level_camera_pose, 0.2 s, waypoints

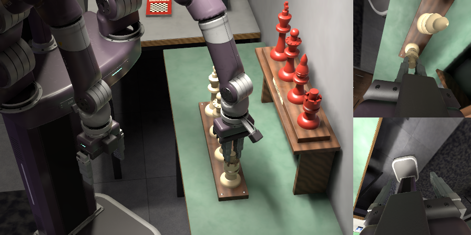R -198 961 910, 0 100 0, -64 0 -77, 94. L 126 1036 1020, 0 100 -1, 93 0 37, 21. Base. Camera 1163, -1 66 75, 100 2 0
R451740477500600500436500423094 L532759505500600499593500537021 B500500500

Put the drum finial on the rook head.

R450740478 L532760505500600499593500537016 B501500499
